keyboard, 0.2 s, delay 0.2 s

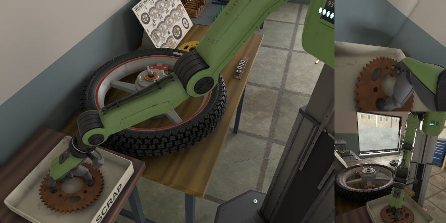R -306 680 408, 0 100 0, -97 0 -26, 48, tips 15 4 124, 16 87 122, 7 45 63, -10 43 55. Base. Camera 777, -4 70 71, 100 6 0

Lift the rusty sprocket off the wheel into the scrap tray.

> z11 thumb -2 -6 -1 index -1 9 -1 middle 0 -1 6 ring 0 -2 6
